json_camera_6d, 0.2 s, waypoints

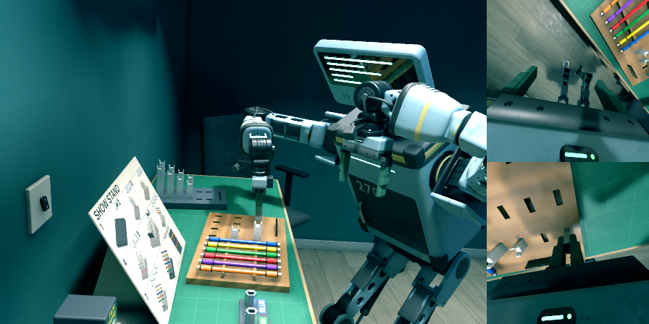R 52 156 1476, -1 96 27, 6 -27 96, 9. L 281 52 1045, -7 96 27, -52 -26 81, 110. Base. Camera 601, 6 -96 -27
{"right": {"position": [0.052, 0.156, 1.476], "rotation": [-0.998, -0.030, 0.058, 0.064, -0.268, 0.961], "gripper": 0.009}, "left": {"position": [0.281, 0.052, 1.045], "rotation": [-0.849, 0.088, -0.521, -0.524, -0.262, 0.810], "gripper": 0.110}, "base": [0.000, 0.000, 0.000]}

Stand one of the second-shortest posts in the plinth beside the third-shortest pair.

{"right": {"position": [0.053, 0.138, 1.471], "rotation": [-0.998, -0.031, 0.057, 0.063, -0.267, 0.962], "gripper": 0.000}, "left": {"position": [0.281, 0.052, 1.045], "rotation": [-0.849, 0.088, -0.521, -0.524, -0.262, 0.810], "gripper": 0.110}, "base": [0.000, 0.000, 0.000]}
